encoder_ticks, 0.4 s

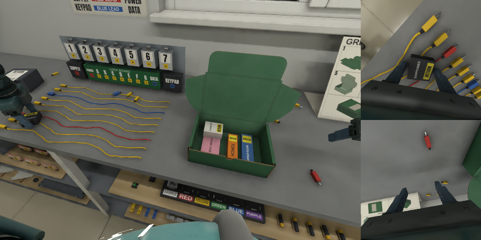R joints 120 72 -123 117 -107 60 -132, 493 -335 120, 52 1 -86, -3 100 0, 70. L joints 85 71 -100 39 101 -74 -88, 424 704 18, 9 6 -99, 82 57 10, 71. Torso joints 255. Base. Head 15 43. Camera 110 21 449, 71 19 -68, 26 -97 0
3416,2872,645,3379,833,2726,541,70,3014,2856,911,2491,3192,1211,1047,71,255,0,0,2048,2217,2534

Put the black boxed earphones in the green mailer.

3416,2872,645,3379,833,2727,541,70,3013,2858,912,2494,3191,1212,1048,46,255,0,0,2048,2217,2534
